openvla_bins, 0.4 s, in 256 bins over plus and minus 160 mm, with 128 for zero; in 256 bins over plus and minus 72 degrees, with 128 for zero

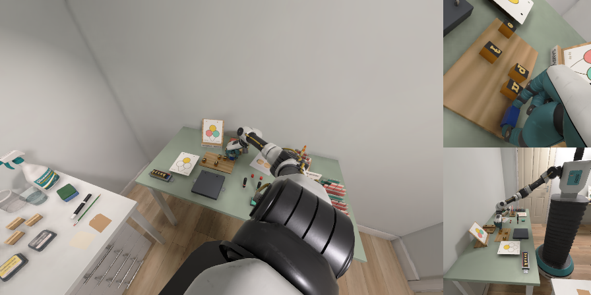R 65 61 936, 0 71 70, -95 -23 23, 13, tips 15 27 125, 15 66 126, 6 43 74, -10 40 66, -22 39 59. Base. Head -51 44. Camera 1531, 0 -72 -70

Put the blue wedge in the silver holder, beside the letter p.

128 123 123 128 128 128 0 129 137 125 129 119 125 128 128 125 128 128 125 128 128 126 128 128 128 128 128
